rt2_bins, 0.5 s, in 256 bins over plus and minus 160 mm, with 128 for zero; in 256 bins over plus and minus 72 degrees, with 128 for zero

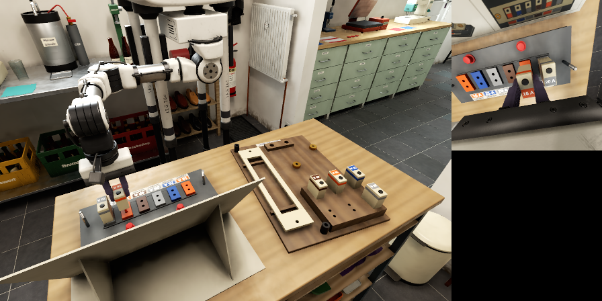R 569 -437 113, 0 1 -100, -6 -100 -1, 25. Base. Camera 1094 -418 579, -69 41 -60, 51 86 -1

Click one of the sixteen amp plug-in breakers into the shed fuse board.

0 128 128 104 128 128 128 255 128 128 128
